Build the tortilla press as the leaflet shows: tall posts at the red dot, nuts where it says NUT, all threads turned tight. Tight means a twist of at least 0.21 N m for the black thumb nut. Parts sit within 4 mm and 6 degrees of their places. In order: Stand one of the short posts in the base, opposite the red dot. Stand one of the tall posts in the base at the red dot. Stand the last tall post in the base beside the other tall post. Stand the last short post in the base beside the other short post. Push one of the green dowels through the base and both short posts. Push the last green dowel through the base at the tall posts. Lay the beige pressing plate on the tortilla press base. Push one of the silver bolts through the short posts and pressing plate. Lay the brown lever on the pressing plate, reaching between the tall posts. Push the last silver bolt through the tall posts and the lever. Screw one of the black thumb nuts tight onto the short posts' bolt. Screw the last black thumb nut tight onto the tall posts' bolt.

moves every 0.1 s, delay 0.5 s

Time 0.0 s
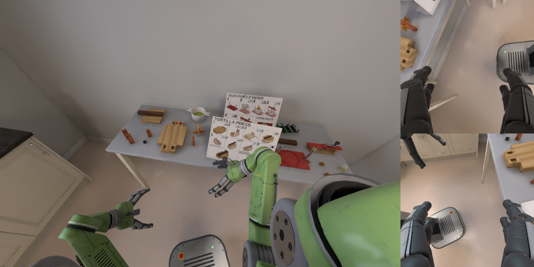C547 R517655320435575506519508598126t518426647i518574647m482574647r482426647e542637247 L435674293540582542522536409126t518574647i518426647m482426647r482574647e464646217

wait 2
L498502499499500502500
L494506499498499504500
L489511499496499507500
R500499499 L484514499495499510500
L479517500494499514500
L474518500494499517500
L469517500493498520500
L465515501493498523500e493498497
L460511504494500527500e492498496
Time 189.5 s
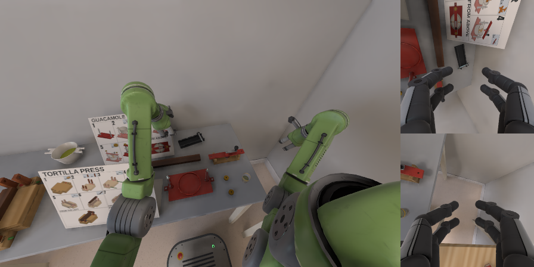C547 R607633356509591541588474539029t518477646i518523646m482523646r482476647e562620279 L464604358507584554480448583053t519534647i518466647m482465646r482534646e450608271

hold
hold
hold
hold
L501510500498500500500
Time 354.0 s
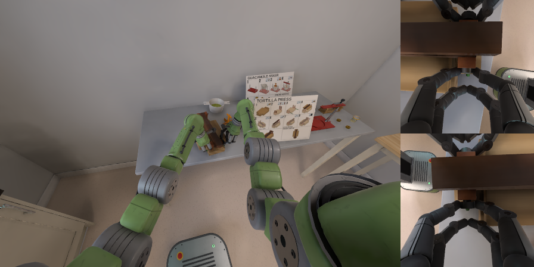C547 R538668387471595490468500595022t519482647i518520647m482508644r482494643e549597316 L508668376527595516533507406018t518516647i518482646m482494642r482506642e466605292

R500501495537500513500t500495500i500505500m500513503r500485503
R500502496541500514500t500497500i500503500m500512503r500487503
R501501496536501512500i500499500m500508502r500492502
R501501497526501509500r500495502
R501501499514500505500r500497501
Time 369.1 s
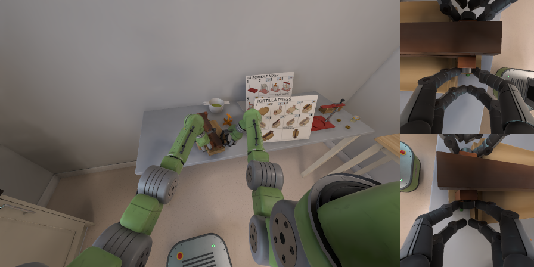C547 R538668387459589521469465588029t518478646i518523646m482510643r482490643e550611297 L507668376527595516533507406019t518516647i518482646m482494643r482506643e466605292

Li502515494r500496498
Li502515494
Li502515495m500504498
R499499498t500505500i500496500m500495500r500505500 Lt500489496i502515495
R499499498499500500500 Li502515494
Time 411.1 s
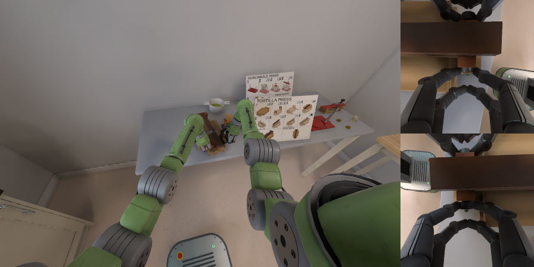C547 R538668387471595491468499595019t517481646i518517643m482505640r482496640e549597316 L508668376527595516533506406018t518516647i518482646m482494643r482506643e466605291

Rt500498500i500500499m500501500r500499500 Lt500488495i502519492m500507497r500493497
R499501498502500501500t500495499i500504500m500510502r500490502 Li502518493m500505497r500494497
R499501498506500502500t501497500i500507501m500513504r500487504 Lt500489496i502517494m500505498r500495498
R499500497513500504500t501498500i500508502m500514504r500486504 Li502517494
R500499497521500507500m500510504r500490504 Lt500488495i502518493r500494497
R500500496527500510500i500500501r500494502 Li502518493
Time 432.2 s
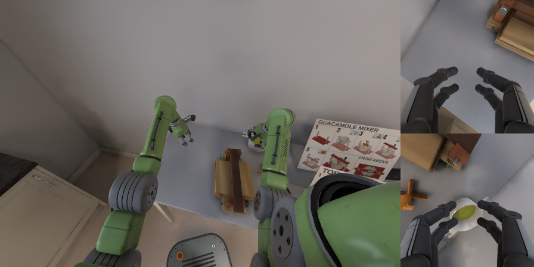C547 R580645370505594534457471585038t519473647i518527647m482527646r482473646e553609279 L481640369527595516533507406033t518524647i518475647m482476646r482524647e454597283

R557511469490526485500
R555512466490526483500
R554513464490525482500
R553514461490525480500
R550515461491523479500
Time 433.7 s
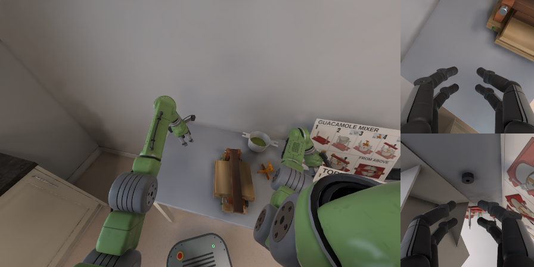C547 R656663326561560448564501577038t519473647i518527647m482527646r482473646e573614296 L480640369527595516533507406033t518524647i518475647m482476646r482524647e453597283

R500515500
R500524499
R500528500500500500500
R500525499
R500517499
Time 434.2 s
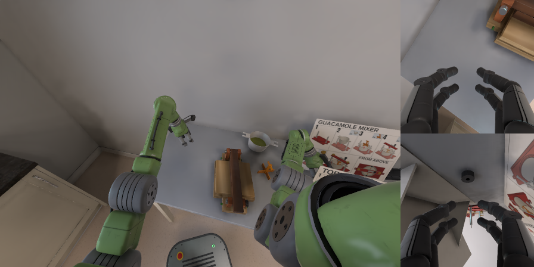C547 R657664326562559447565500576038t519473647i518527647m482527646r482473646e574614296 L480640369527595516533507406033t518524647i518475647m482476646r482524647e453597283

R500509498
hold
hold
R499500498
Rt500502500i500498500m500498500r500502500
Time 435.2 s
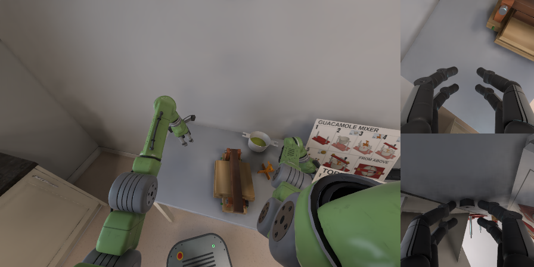C547 R658678326562558447565500576038t519473646i518527646m482527646r482473646e576617299 L481640369527595516533507406033t518524647i518475647m482476646r482524647e453597283

Rt500503499i500493498m500494498r500506498
Rt500507497i500486495m500488496r500512496
R499499498t500510496i500481493m500484494r500516494
R499492498i500483494
R499484498i500486496m500495498r500506498
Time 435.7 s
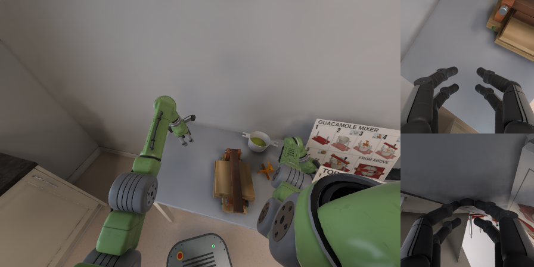C547 R658678326562559447565500576025t518480647i518521647m482519646r482480646e576617299 L481640369527595516533507406033t518524647i518475647m482476646r482524647e453597283

R499480499t500506498i500492498m500503501r500498501
R499482499t500505499i500494499m500504502r500496502
R499489498
Ri500493498
Rm500502501
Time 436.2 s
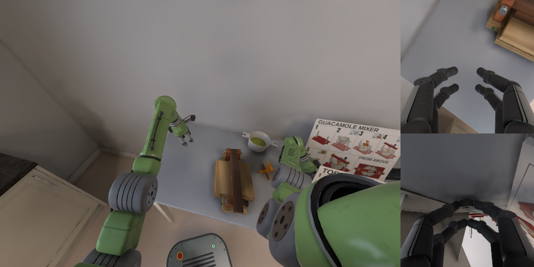C547 R658676326561559447565500576021t518481646i518518646m482506642r482494642e576617299 L480640369527595516533507406033t518524647i518475647m482476646r482524647e453597283

Rt500504499i500494498m500502501r500498501
Rt500503499m500503501
Ri500495499r500498501
R497494502501499500500 L495504498499500500500t500502500i500499500m500498500r500502500
R494487507502498501500 L488512497497500499500
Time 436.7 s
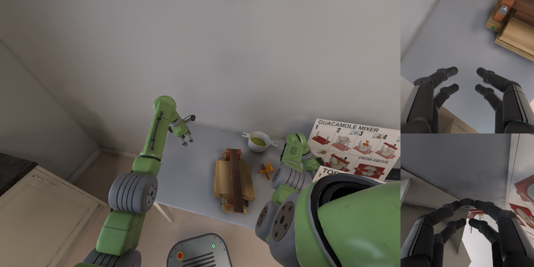C547 R658671326561559447565500576022t518481647i518519647m482510644r482490644e575616298 L480640369527595516533507406033t518524647i518475647m482476646r482524647e453597283

R489476514504496501500 L483517496496500498500
R484465521506493501500 L483518496496499498500
R479457528508490502500 L486513497497499499500
R473453532511488503500 L493506497
R467454534513486504500i500494498m500499500
R461458534514484506500t500506498i500492497m500497499r500502499
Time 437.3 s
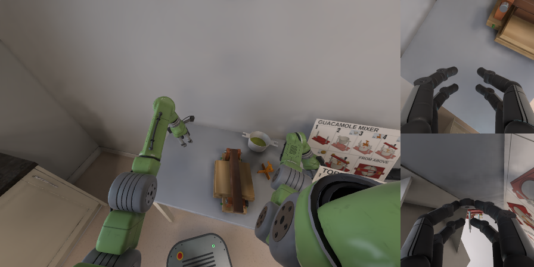C547 R657669327562560449564500577023t518481647i518519647m482513645r482488645e574615297 L478642369527595514533505406035t518526647i518474647m482475647r482525647e452597284

R456465533514482508500i500491497r500503499
R450472532516480510500t500507498m500496499r500504499
R445481529516478512500i500491497
R441488526516477514500
R439494525516476516500t500505498i500493498m500501500r500499500
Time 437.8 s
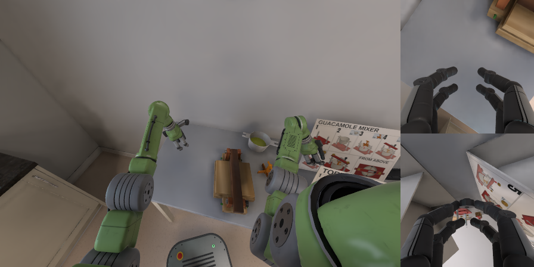C547 R645648343567569472548488587022t518481647i518519647m482513645r482488645e566611293 L474648367529595510534500406036t518526647i518474647m482474647r482526647e450599284

R439498524515476517500t500504499i500494499m500503501r500497501
R439500524513475519500t500503499i500495499m500504501r500496501
R439501524511475520500i500496499m500504501r500496501
R439501524510475521500t500503499m500503501r500497501
R439502525508475522500
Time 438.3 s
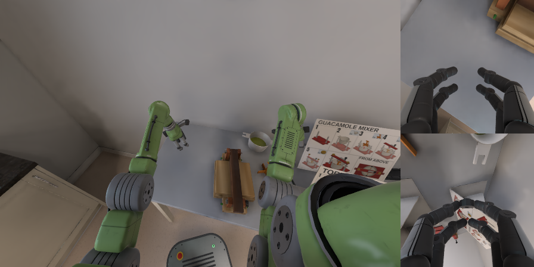C547 R618635361555582517518469593022t518481647i518519647m482508644r482492644e556609283 L474648368529595510534500406036t518526647i518474647m482474647r482526647e450599284

R439501525506476523500t500505498i500493498m500499500r500501500 L499500499
R439500524504476523500t500506498i500492497m500497499r500503499
R438500521502476522500
R437501517501478521500
R435501511499480520500
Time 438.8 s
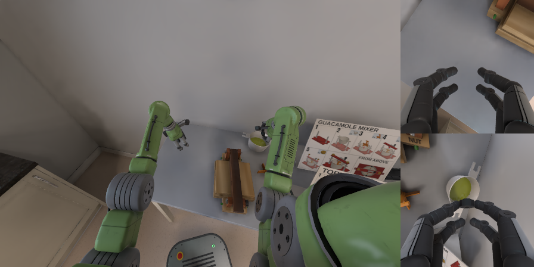C547 R585635376511585551492450586022t518481647i518519647m482513645r482488645e552611277 L474648368529595510534500406036t518526647i518474647m482474647r482526647e450599285

R434501505498481518500
R437500499498484515500
R442501494498487512500
R454500492498491509500t500505498i500493498
R467501493498494506500
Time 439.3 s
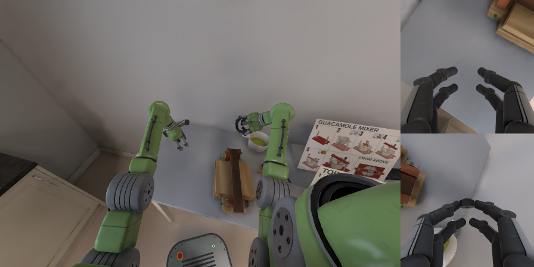C547 R551635387458576549479439576022t518481646i518519647m482511644r482490644e554608286 L474648368529595510534500406036t518526647i518474647m482474647r482526647e450599284

R481501495498497503500t500504499i500494499m500501501r500499501
R492500497
R498499498500499501500
hold
hold
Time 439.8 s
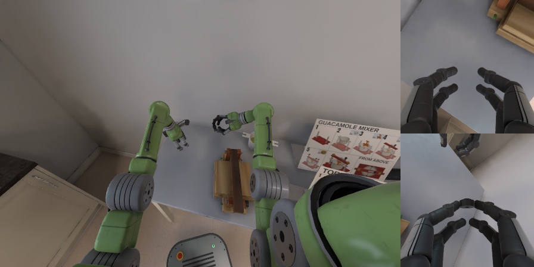C547 R520635387430564532474436572022t518481646i518519647m482510644r482490644e551607292 L474648367529595510534500406036t518526647i518474647m482474647r482526647e450599284

Rt500504499i500495498m500501500r500499500 B500501496
Rt500503499m500502500r500498500 B500503486
Ri500496498 B500506470
Ri500497499r500498500 B499508454
Ri500496499 B499511442
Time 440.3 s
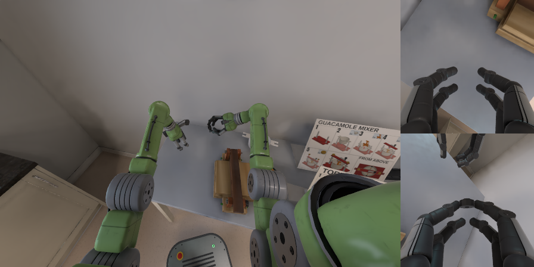C547 R515635386427562528474436572022t518481647i518519647m482512645r482489645e549608292 L474648368529595510534500406036t518526647i518474647m482474647r482526647e450599284

Rt500505499i500494499m500498500r500502500 B499513433
B499514429
B499513428
Ri500493498 B499513432
B500511439
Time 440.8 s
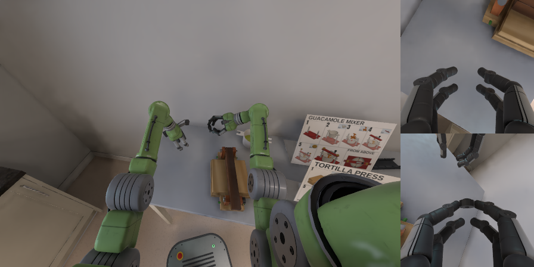C547 R515635386427562528474436572023t518481647i518519647m482513645r482487645e550608292 L474648367529595510534500406036t518526647i518474647m482474647r482526647e451599284

B500509449
Rt500503498i500495498m500501500r500499500 B500507463
Rt500503499m500502501r500498501 B499504479
Rt500502499i500496499m500503501r500497501
Ri500497499
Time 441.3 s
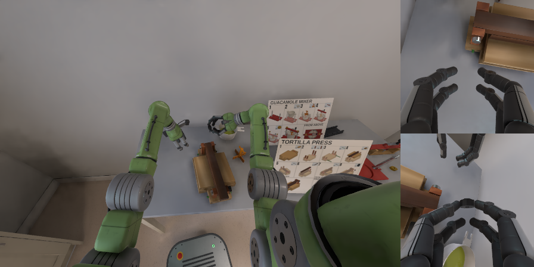C547 R515635386427562528474436572022t518481647i518519647m482511645r482489645e550608292 L474648368529595510534500406036t518526647i518474647m482474647r482526647e450599285

hold
hold
R499509498m500501500r500499500 L501507500
R499520496 L502514500
R499533494t500503499i500496499m500500499r500500499 L503516500
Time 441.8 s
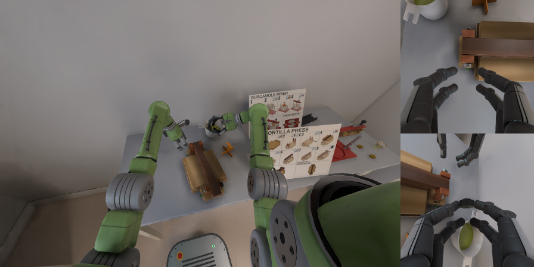C547 R516635386427562528474436572023t518480647i518519647m482513646r482487646e550608292 L474648368529595510534500406036t518526647i518474647m482474647r482526647e451599284

R498542494t500505499i500495499m500498499r500502499 L503514500
R496544493i500494498m500497499r500503499 L502508499
R494540493
R493530494i500493498
R493520496
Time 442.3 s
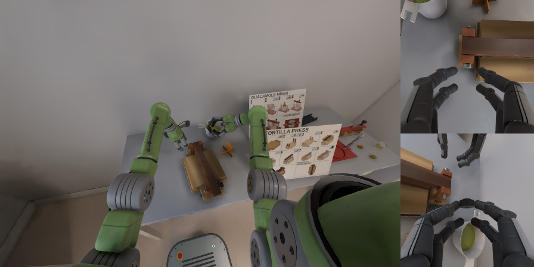C547 R515641385427562528474436572023t518480647i518519647m482515646r482486646e549611291 L475652368529595510534500406036t518526647i518474647m482474647r482526647e451601285

R495509498
R498503498t500503499i500495499m500501501r500499501
Ri500496499m500502501r500498501
hold
Rt500502499i500496499m500502500r500498500
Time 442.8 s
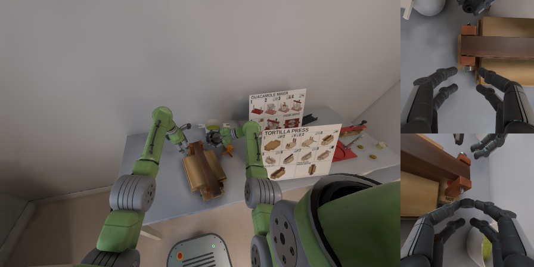C547 R513660383427562528474436572022t518481647i518519647m482512645r482488645e548618288 L475655368529595510534500406036t518526647i518474647m482474647r482526647e451602284

hold
R500498499i500497499 L500499499
hold
Rt500505498i500494498m500498499r500502499
Rm500497499r500503499
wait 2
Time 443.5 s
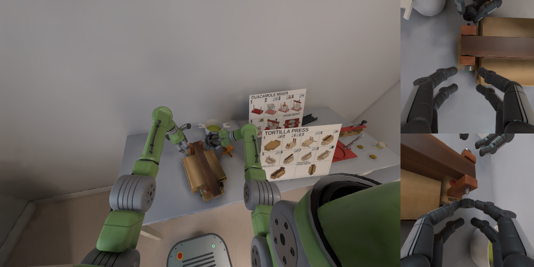C547 R512663382427562528474436572023t518480647i518519647m482514646r482486646e548619288 L475655368529595510534500406036t518526647i518474647m482474647r482526647e451602285

Rt500504499i500493498 L500504499t500498499i500504499m500503499r500497499
L501509499501501500500t500494499i500509498m500509498r500491498
L501511499t500498499i500503499m500503499r500497499
L501511498t500494499i500508498m500508498r500492498
L501510499t500502501i500496501m500496501r500504501
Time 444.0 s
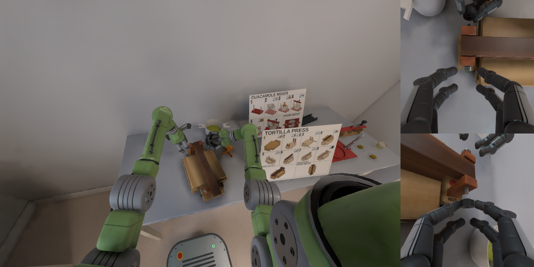C547 R512663383427562528474436572022t518481646i518519647m482512645r482488645e548619288 L475655368529595510534500406036t518526647i518474647m482474647r482526647e451602285

L500508499
L500505499
hold
hold
hold
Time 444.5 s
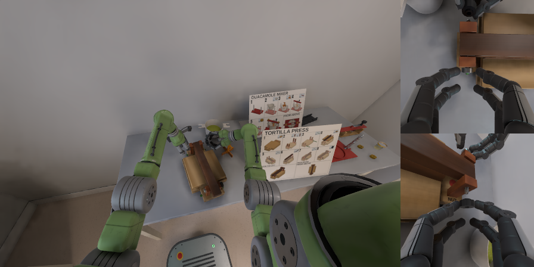C547 R512663383427562528474436572022t518481647i518519647m482512645r482489645e548619288 L476660368529595511533500406024t518521645i518481645m482481645r482519645e451604284

Lt500495500i500504500m500504500r500496500
hold
Lt500495500i500505500r500496500
Lt500495500i500505500m500504500r500496500
Li500504500m500504500r500496500
Lt500499500i500499500r500496500
Lt500495498i500507498m500505499r500495499
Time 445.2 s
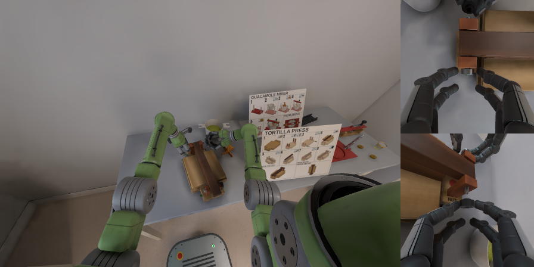C547 R512663383427562528474436572022t518481647i518519647m482512645r482489645e548619288 L476662368529595511533501406031t518523647i518476646m482476646r482524646e451605284

Lt500486494i500520492m500517493r500483493
Lt500479490i500531486m500526487r500474487
Li500529486m500521489r500479489
Lt500480492i500528488m500513494r500487494
Lt500482492i500526488m500511495r500489495
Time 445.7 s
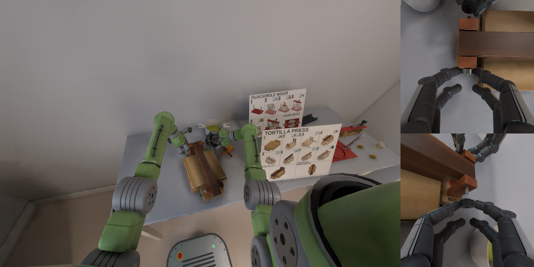C547 R512663383427562528474436572022t518481647i518519647m482512645r482489645e548619288 L476662368529595511533501406021t518518647i518480647m482482646r482517646e451605284

Lt500483493i500525489m500510496r500490495
Lt500484494i500523491m500508497r500492497
Lt500486495i500521492m500506498r500494498
R498499499 Lt500487495i500518493m500504498r500496498
R496500499 Lt500489496i500516494m500501499r500498499
R494501498 Lt500492497i500512496m500498501r500501501
R493501498 Lt500493498i500510497m500497502r500503502
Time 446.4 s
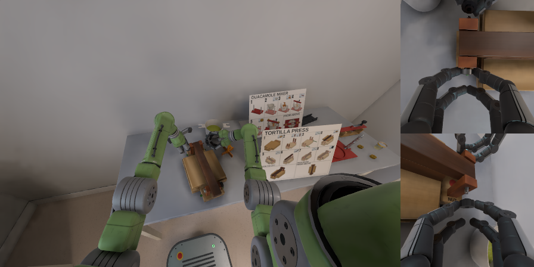C547 R512663383427562528474436572022t518481647i518519647m482512645r482489645e548619288 L476662368529595511533501406018t518516646i518482646m482494642r482505642e451605284

R493500498 Li500509497m500497502r500504502
R495499497 Lt500494498m500497501
R496499497 Lt500495498i500507498m500496501r500504501
R497498497 Li500506498m500496501r500504501
Lt500496499i500505499m500496501r500504501
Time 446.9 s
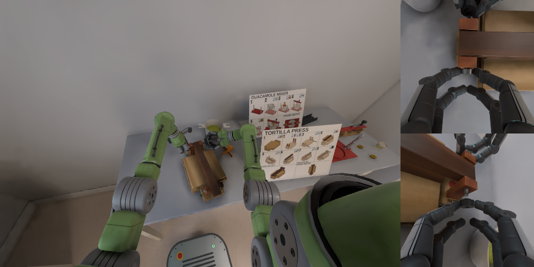C547 R511663382427562528474436572022t518481647i518519647m482512645r482489645e548619288 L476662368529595511533501406019t518517647i518482647m482492643r482507643e451605284

R498499499 Lt500494498i500509498m500500499r500500499
Lt501491497i500514496m500506498r500494498
R498501499 Lt501490496i500515494m500508497r500492497
R498501498 Lt500489496i500516494m500507498r500493498
R497499497 Lt500490496i500514495m500503499r500497499
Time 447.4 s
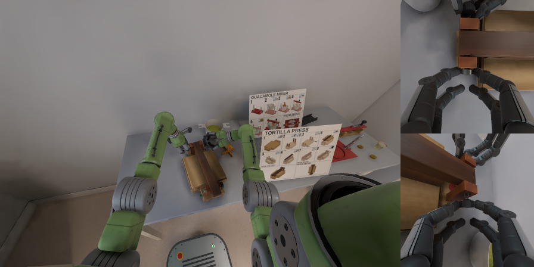C547 R509663382427562529474436572022t518481647i518519647m482512645r482489645e547619287 L476662368529595511533501406020t518517647i518481647m482488645r482512645e451605284

R497498497 Lt500491497i500512496m500499500r500501500
Lt500493498i500509497m500497501r500503501
R499499499 Lt500494498i500508498m500495502r500505502
Li500507498r500505502
Lt500494498
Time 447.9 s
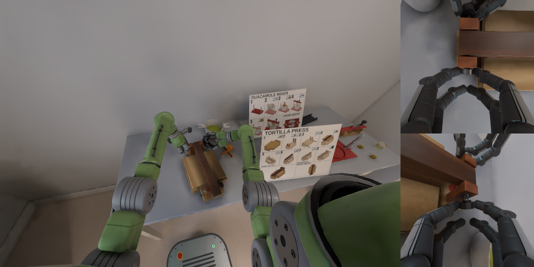C547 R508664382427562528474436572022t518481647i518519647m482512645r482489645e547619287 L476662368529595511533501406019t518517647i518482647m482493643r482507643e451605284

hold
R502499499 Li500508497r500500499
R505499501 Li500509497m500501500r500499500
R506499502 Lt500493498i500510497r500498500
Lt500492497i500511496m500503499r500497499
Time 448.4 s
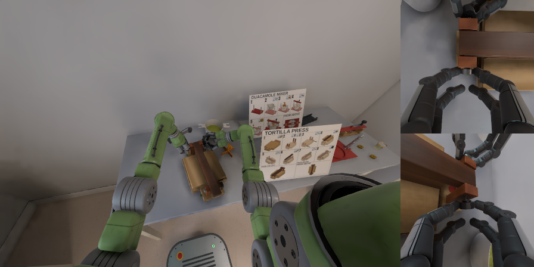C547 R508663382427562528474436572022t518481647i518519647m482512645r482489645e546619287 L476662368529595511533501406019t518517647i518481647m482488645r482511645e451605284

R501499499
Lt500495499i500507498m500498501r500502501
Li500506498m500496501r500504501
R500499498501501499500 Lt500495498i500507498m500497501r500503501
R499499498501503498500 Lt500495498i500506498m500498500r500502500
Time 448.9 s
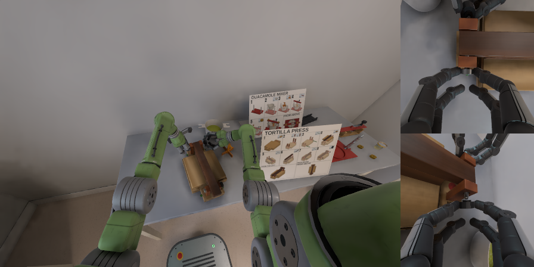C547 R510663382427562528474436572022t518481647i518519647m482512645r482489645e547619287 L476662368529595511533501406019t518517647i518482647m482489645r482511645e451605284

R499498498502504497500i499494499 Lm500498500r500502500
R499498497502504496500 Lt500494498i500508498m500501500r500499500
R499498497502505495500 Lt500491497i500513496m500505498r500495498
R499498497501505495500 Lt500488496i500517494m500510497r500490497
R500498498501504496500i499495498m500501500r500499500 Lt500489496i500516494m500508497r500492497
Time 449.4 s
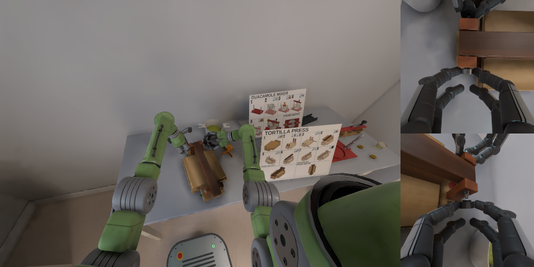C547 R510663382428562530474436572022t518481647i518519647m482512645r482489645e547619287 L476662368529595511533501406020t518517647i518481647m482487645r482513645e451605284

R500499498502504496500t500503499i499496499m500501501 Lt500491496i500514495m500503499r500497499
R499498498502504496500i499496499m500502501r500498501 Lt500493498i500511497m500497501r500502501
R499498497501504496500i499495499m500501501r500499501 Lt500494498i500509497m500495501r500504501
R499498497501503497500t500504499i499494498 Lt500495499i500507498m500495502r500505502
R497499497i499495498 Lt500495498i500506498m500495502r500505502
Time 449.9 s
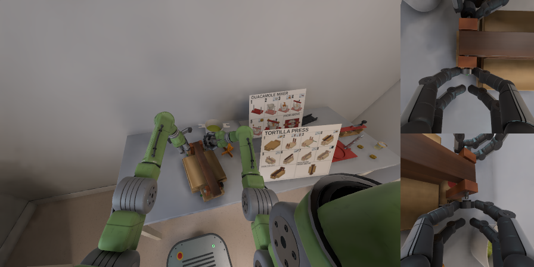C547 R510663382435567537475436572022t518481647i518519647m482512645r482489645e545620282 L476662368529595511533501406019t518516647i518482647m482492643r482507643e451605285

R497499498t500503499i499496499 Lt500496498r500504501
R497499498i499496499m500501500r500499500 Lt500496499i500505499m500496501r500504501
Rt500502499i499497499 Lt500495498i500507498m500499500r500501500
R498499499i499496499 Lt500491497i500512496m500505498r500495498
Ri499497499m500501500 Lt500489496i500515495m500509497r500491497
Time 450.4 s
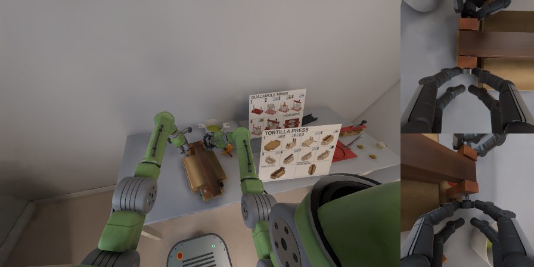C547 R510662381442570542475435572022t518481647i518519647m482513646r482487646e544620277 L476662369529595511533501406020t518517647i518481647m482489644r482510644e451605285

R499500499t500505499i499493498m500497499r500503499 Lt500489496i500517494m500510497r500490497
R499501499i499493498 Li500516494m500506498r500495498
R498500498i499493498 Lt500491497i500513496m500499500r500501500
R497499498i499493498 Lt500493498i500510497m500497501r500504501
R498499498 Lt500494498i500508497m500495501r500505501
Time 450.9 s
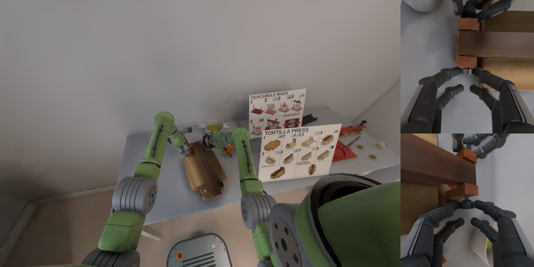C547 R509662381442570542475435572023t518480647i518519647m482514646r482486646e544621277 L476662369529595511533501406019t518517647i518481647m482488645r482512644e451605285

Lt500495499i500507498m500495502r500505502
Rt500503499i499494498m500501500r500499500 Lt500496499i500506498m500495502r500505502
Ri499495499m500502501r500498501 Lt500495498i500508498m500498501r500502501
Rt500502499i499496499 Li500507498
Ri499496499m500502501r500498501 Lm500499500
